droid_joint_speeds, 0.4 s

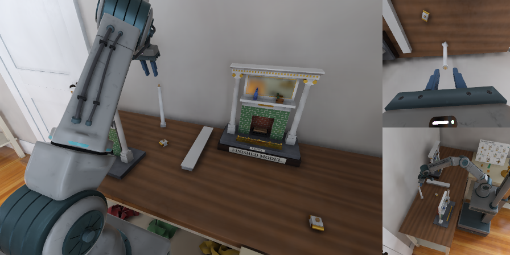R joints -1 43 42 61 -37 71 -143, 696 226 305, 29 1 -96, -4 100 -1, 33. Torso joints 529. Base. Camera -16 -258 525, 79 33 -52, 37 -93 -2

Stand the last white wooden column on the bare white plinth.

[0.16, 0.15, 0.17, -0.02, -0.05, -0.26, -0.72, 0.70, 0.000, 0.000, 0.000, 0.000]
